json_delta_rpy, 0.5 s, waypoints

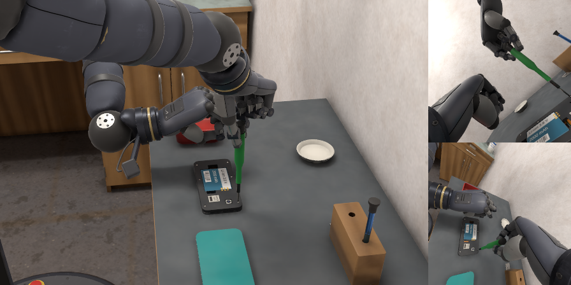R 495 -148 1021, 8 -3 -100, 32 95 0, 2, tips 15 37 124, 15 63 125, 7 45 63, -10 43 56, -22 42 51. L 490 -36 961, 83 26 -49, -51 2 -86, 0, tips 21 -44 81, 17 -48 124, 6 -44 74, -10 -40 66, -23 -38 60. Base. Camera 509 -868 1489, -6 83 -56, 100 7 -1

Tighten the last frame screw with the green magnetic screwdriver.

{"right": {"position": {"x": -3.1, "y": -4.0, "z": 0.7}, "grip": 0.00, "thumb": {"thumb_x": 0.5, "thumb_y": 8.6, "thumb_z": -2.8}, "index": {"index_x": 1.1, "index_y": -8.6, "index_z": -2.3}, "middle": {"middle_x": 0.0, "middle_y": 0.1, "middle_z": 0.0}, "ring": {"ring_x": -0.2, "ring_y": -0.7, "ring_z": -0.4}, "little": {"little_x": 0.6, "little_y": -0.7, "little_z": 0.6}}, "left": {"position": {"x": -0.3, "y": 0.3, "z": 0.1}, "thumb": {"thumb_x": 0.7, "thumb_y": -0.9, "thumb_z": 0.3}, "index": {"index_x": -0.4, "index_y": 0.2, "index_z": 0.6}, "middle": {"middle_x": -0.1, "middle_y": -0.2, "middle_z": 0.7}, "ring": {"ring_x": 0.3, "ring_y": 0.1, "ring_z": -0.3}, "little": {"little_x": 0.0, "little_y": 0.0, "little_z": -0.1}}, "base": {"forward": 1.1, "left": -0.1, "turn_left": 0.0}}
